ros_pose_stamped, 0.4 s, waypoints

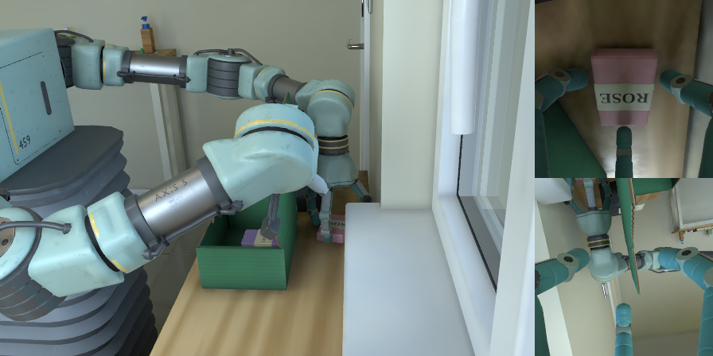R 568 -141 1031, -7 91 -40, -78 20 59, 74, tips 0 -45 146, 39 22 146, -39 22 146. L 625 87 800, 0 -9 -100, 95 31 -3, 77, tips 0 47 146, 41 -23 146, -41 -23 147. Base. Camera 664 -863 1319, -16 90 -40, 99 14 -7
right_pose: {position: {x: 0.5678, y: -0.1407, z: 1.0310}, orientation: {x: -0.381, y: 0.746, z: 0.504, w: 0.209}}
right_gripper: {position: 0.0738}
right_thumb: {thumb_x: 0.0000, thumb_y: -0.0452, thumb_z: 0.1462}
right_index: {index_x: 0.0389, index_y: 0.0222, index_z: 0.1460}
right_middle: {middle_x: -0.0389, middle_y: 0.0220, middle_z: 0.1462}
left_pose: {position: {x: 0.6245, y: 0.0873, z: 0.8001}, orientation: {x: 0.586, y: 0.809, z: -0.036, w: 0.026}}
left_gripper: {position: 0.0775}
left_thumb: {thumb_x: 0.0000, thumb_y: 0.0467, thumb_z: 0.1464}
left_index: {index_x: 0.0406, index_y: -0.0232, index_z: 0.1465}
left_middle: {middle_x: -0.0406, middle_y: -0.0231, middle_z: 0.1465}
base: {forward: 0.0000, left: 0.0000, turn_left: 0.000}

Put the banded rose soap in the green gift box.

right_pose: {position: {x: 0.5679, y: -0.1406, z: 1.0307}, orientation: {x: -0.381, y: 0.746, z: 0.505, w: 0.208}}
right_gripper: {position: 0.0609}
right_thumb: {thumb_x: 0.0000, thumb_y: -0.0378, thumb_z: 0.1463}
right_index: {index_x: 0.0326, index_y: 0.0190, index_z: 0.1461}
right_middle: {middle_x: -0.0326, middle_y: 0.0188, middle_z: 0.1463}
left_pose: {position: {x: 0.6251, y: 0.0873, z: 0.8007}, orientation: {x: 0.586, y: 0.809, z: -0.037, w: 0.026}}
left_gripper: {position: 0.0453}
left_thumb: {thumb_x: 0.0000, thumb_y: 0.0297, thumb_z: 0.1465}
left_index: {index_x: 0.0263, index_y: -0.0148, index_z: 0.1466}
left_middle: {middle_x: -0.0252, middle_y: -0.0147, middle_z: 0.1467}
base: {forward: 0.0000, left: -0.0001, turn_left: 0.000}
